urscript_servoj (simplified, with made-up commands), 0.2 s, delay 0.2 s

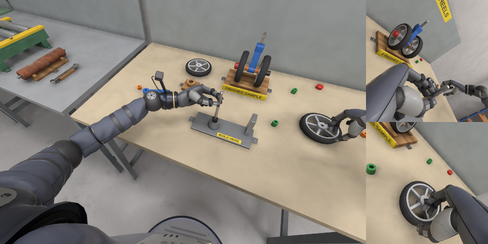R joints 55 81 -62 105 -112 50 -154, 528 -428 67, 0 0 -100, 100 5 0, 26, tips 15 26 125, 23 67 125, 6 67 125, -10 40 66, -21 39 60. L joints 35 33 -47 94 127 -34 14, 521 -15 139, -35 -94 3, -94 35 4, 6, tips 15 -34 124, 24 -55 126, 7 -56 125, -10 -41 58, -22 -42 52. Torso joints 685. Base. Camera 123 16 528, 59 13 -80, 21 -98 0
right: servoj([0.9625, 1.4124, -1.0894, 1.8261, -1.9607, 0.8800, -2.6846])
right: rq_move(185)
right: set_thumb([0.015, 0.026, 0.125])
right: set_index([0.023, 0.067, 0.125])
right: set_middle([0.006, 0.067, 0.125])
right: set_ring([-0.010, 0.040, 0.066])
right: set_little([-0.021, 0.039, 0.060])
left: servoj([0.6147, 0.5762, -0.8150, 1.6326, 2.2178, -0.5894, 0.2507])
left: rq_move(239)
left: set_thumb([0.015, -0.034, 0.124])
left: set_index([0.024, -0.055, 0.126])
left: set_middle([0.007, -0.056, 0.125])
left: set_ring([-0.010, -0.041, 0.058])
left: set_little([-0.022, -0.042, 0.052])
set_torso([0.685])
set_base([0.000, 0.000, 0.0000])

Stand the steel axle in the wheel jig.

right: servoj([0.9570, 1.4105, -1.0922, 1.8249, -1.9668, 0.8731, -2.6807])
right: rq_move(186)
right: set_thumb([0.015, 0.027, 0.124])
right: set_index([0.024, 0.068, 0.126])
right: set_ring([-0.010, 0.040, 0.065])
right: set_little([-0.021, 0.039, 0.059])
left: servoj([0.6107, 0.5726, -0.8129, 1.6273, 2.2181, -0.5924, 0.2443])
left: rq_move(255)
left: set_thumb([0.016, -0.043, 0.122])
left: set_index([0.023, -0.051, 0.124])
left: set_middle([0.006, -0.052, 0.123])
left: set_little([-0.021, -0.041, 0.053])
set_base([0.000, 0.000, -0.0002])
